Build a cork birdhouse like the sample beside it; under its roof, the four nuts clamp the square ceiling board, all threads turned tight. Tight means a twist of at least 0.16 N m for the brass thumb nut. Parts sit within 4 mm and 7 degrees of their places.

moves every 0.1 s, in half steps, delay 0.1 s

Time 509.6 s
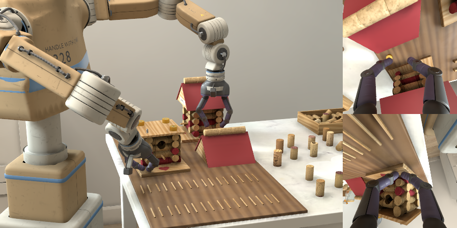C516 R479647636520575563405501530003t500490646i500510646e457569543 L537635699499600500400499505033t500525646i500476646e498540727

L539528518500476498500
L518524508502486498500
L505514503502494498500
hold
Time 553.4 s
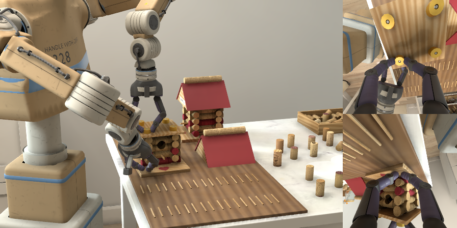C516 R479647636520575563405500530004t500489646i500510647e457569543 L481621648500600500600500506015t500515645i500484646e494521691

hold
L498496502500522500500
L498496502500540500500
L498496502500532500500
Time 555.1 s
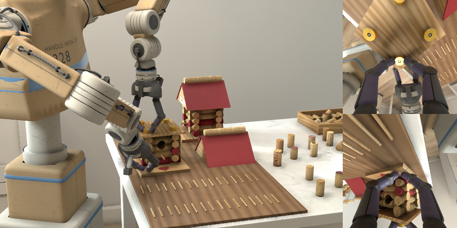C516 R479647636520575563405500530004t500489646i500510646e457569543 L481621648499600500587500450015t500515645i500484646e493519690

hold
L498496502500522500500
Rt500497502 L498496502500542500500
L498496502500532500500
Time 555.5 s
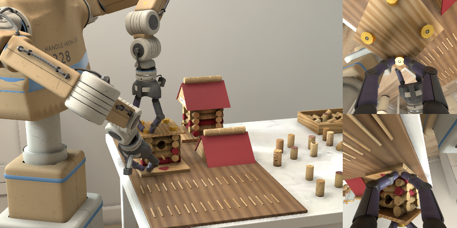C516 R479647636520575563405500530004t500489646i500510646e457569543 L481621648499600500580501440015t500515645i500484646e493518690

hold
hold
L498496502500522500500
L498496502500540500500
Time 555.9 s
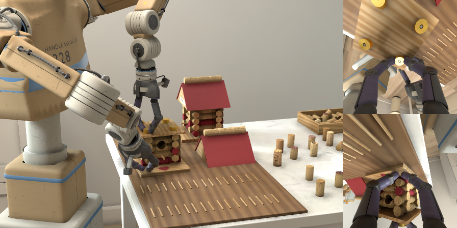C516 R479647636520575563405500530004t500490646i500510647e457569543 L481621648499600500573501431015t500515645i500484646e493518690

L498496502500532498500
hold
hold
L498496502500522500500e496492499
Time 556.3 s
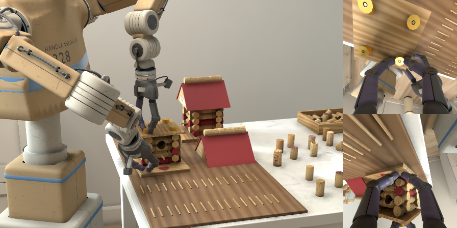C516 R479647636520575563405501530004t500490646i500510647e457569543 L481621648500600500559500419015t500515645i500484646e493517689

L498496502500542500500
L498496502500532500500
hold
Rt500496501
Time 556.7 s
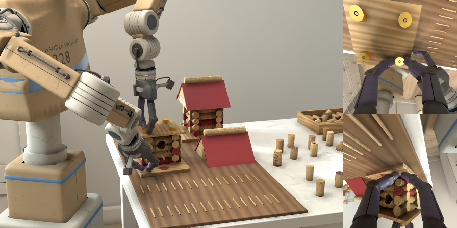C516 R479647636520575563405501530004t500490646i500510647e457569543 L481621648500600500542500409015t500515645i500484646e492516689

hold
L498496502500504500500
Ri500500501 L498496502500522500500
L498496502500538500500
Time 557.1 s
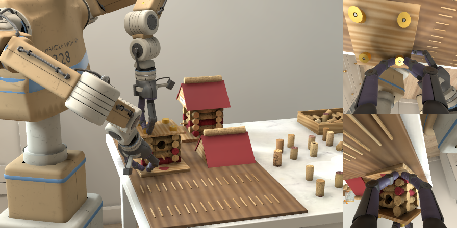C516 R479647636520575563405500530004t500489646i500510646e457569543 L481621648500600500539500408015t500516645i500484646e492516689

L498496502500530500500
hold
hold
Rt500498501 L498496502500522500500
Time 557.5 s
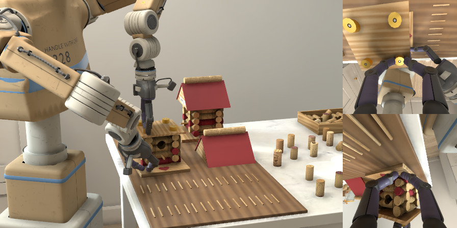C516 R479647636520575563405500530004t500489646i500509647e457569543 L481621648500600500523500403015t500516645i500484646e492515689

L498496502500540500500
Ri500502500 L498496502500530500500
L498496502500512500500
hold
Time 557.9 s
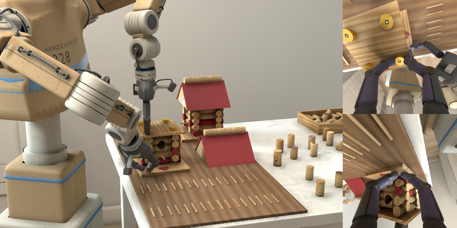C516 R479647636520575563405500530004t500489646i500510646e457569543 L481621648500600500504500400015t500516645i500484646e491515688

Rt500498502
Rt500498502 L500496502500504500500
Ri500501501 L500496502500522500500e495492495
L498496502500538500500
